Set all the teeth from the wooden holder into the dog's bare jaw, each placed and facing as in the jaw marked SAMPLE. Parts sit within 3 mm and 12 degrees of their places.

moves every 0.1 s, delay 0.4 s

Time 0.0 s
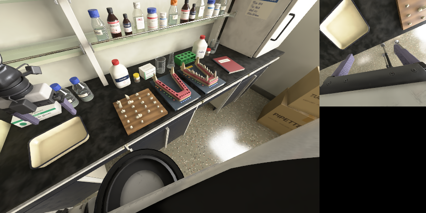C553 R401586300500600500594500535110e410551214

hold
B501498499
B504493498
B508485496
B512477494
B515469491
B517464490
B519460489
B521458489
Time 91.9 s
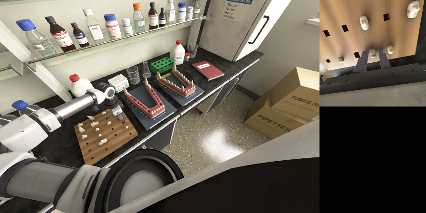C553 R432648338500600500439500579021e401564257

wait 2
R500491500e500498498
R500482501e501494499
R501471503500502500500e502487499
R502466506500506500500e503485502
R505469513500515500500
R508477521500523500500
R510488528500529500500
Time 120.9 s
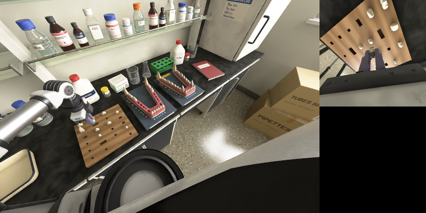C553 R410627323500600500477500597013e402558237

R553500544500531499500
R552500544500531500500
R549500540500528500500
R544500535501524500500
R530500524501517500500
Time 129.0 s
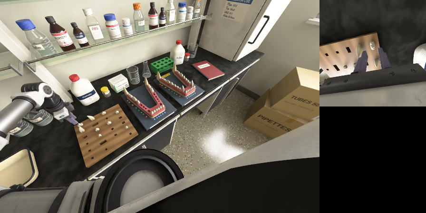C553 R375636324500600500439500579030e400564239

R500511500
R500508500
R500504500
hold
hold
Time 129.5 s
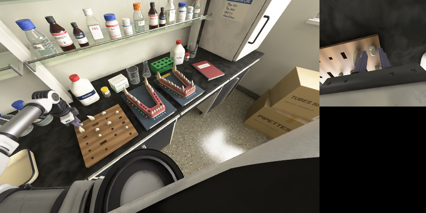C553 R375646324500600500439500579030e400569240

R500500500500500500479
hold
hold
hold
hold
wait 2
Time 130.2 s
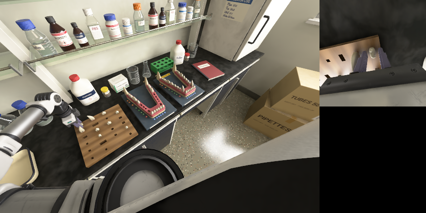C553 R375647324500600500439500579023e400569240

hold
R500491500
R500482500
R500469501
R503462502500501500500
R513460507500506500500e502484500
R526465513500512500500e502485504
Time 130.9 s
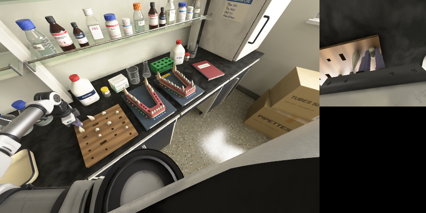C553 R375643324500600500439500579014e400568239

R542476522500519499500
R553488529500524499500
R560496533500527500500
R561499533500528500500
R561500532500528500500
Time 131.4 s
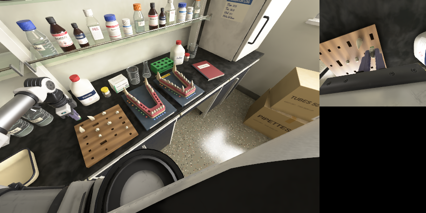C553 R387627330500600500455500589014e401560241

R561500533500528500500
R561500533500528500500
R562500533500528499500
R562500532500527499500
R561500532500527500500
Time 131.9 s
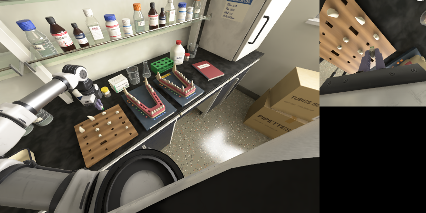C553 R414626345500600500497500600014e402559257

R561500533501528500500
R561500533501528500500
R561500533500528499500
R561500532500527500500
R560500532500527500500
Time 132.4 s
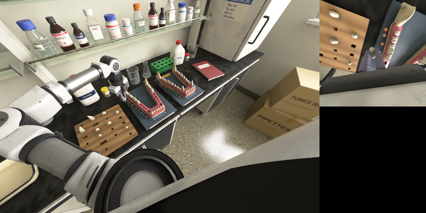C553 R445626362500600499544501590014e408561281

R558500530501526500500
R547502525500522499500
R535503519500516500500
R519504511501509500500
R508503505
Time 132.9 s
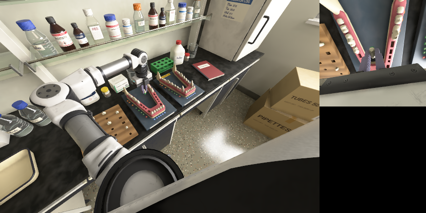C553 R475626378500600499580501560014e423563305

hold
hold
R500500499
hold
hold
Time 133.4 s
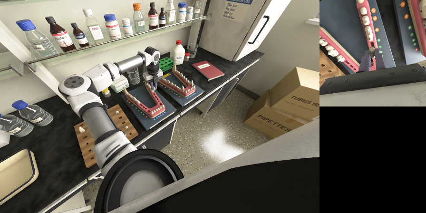C553 R485628383500600500588500547014e430564313

R500506500
R500513500
R500517500
R500516500
R500514500
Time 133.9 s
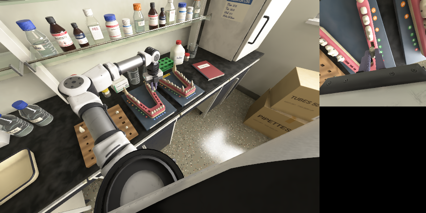C553 R485628383500600500588500547014e429565313

R500512500
R500509500
R500508500
R500508500
R500507500
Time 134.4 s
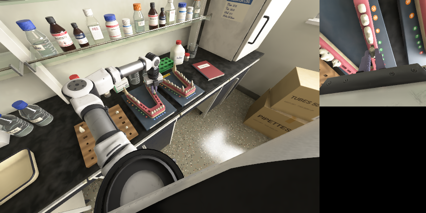C553 R485636383500600500588500547014e429568313

R501506500
R501504500
hold
hold
hold
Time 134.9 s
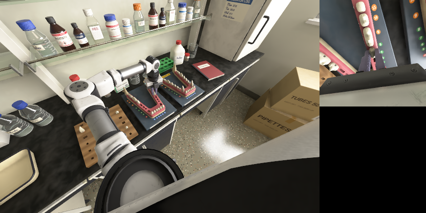C553 R485640383500600500588500547014e429570313

R500500499499500500516
hold
hold
R500500500
hold
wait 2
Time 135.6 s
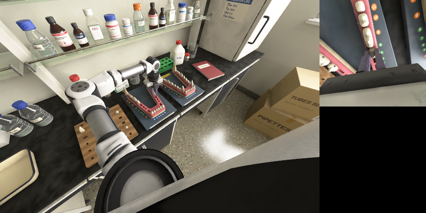C553 R485640383500600499588501547030e430570313

hold
R500492500
R500484500
R500476500
R499476499
R496483497500498500500
R492492493500494500500
R480498484500485500500
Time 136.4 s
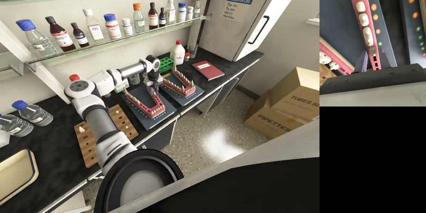C553 R485635383500600499588500547030e430568313

R469499476500477500500
R460500468500471500500
R457500465500468500500
R455500463500467500500
R454500463500466500500
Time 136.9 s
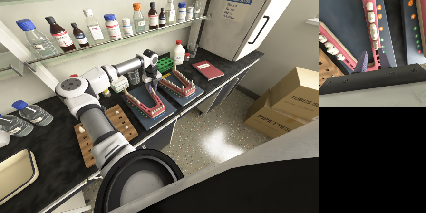C553 R477630377500600500578500562030e423564306

R454500463500466499500
R455500464499467499500
R455500464499467500500
R455500464499467500500
R455500463500466500500
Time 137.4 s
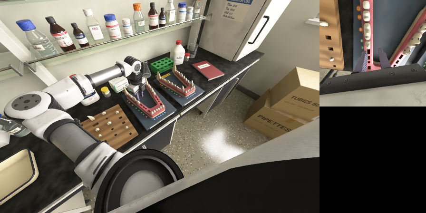C553 R456630359500600500532500595030e409561283

R455501463500467500500
R455506464499467500500
R457512466499469500500
R465518472500474500500e498508466
R474521479500481500500e498511475
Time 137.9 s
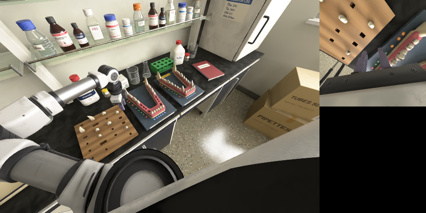C553 R436630342501600500480500598030e402558257

R486520489500489500500
R494515496
R499509499
hold
hold
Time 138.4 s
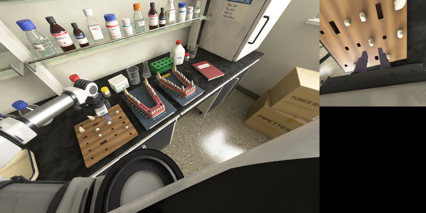C553 R418639328501600500439500579030e401561241

hold
R500506500
R500512499
R500515499
R500513500
R500511500
